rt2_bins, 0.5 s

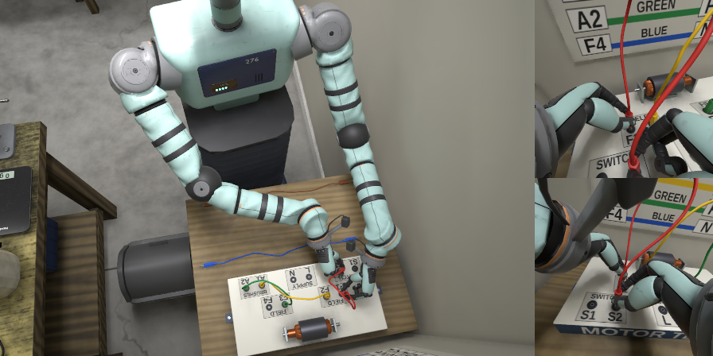R 570 145 939, 31 53 -79, 89 -46 5, 1, tips 13 29 105, 13 49 106, 5 37 55. L 631 135 942, 6 -62 -78, -100 -5 -4, 1, tips 13 -30 105, 13 -50 107, 6 -38 55. Base. Camera 629 -111 2032, -33 12 -94, 30 96 2

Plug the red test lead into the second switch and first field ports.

0 128 128 127 128 128 128 253 128 128 128 128 127 128 128 128 128 128 128 127 128 128 128 255 128 128 128 129 129 128 128 128 128 128 128 128
